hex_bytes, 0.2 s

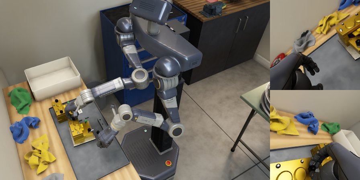R -367 1154 920, -1 100 1, -96 -1 29, 8, tips 11 34 124, 24 57 126, 6 58 125, -10 43 56, -22 42 51. L -154 1149 743, 0 100 0, 88 0 48, 28, tips 15 -25 124, 23 -68 126, 6 -68 126, -10 -40 66, -22 -39 60. Base. Camera 1272, 0 71 71, 100 0 0

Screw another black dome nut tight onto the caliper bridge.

7FF8027FE7F580481CFFF80D7FD7FF800800800800800800800800800800800800800800800800800800B4A800800800800800800800800800800800800800800800800800800
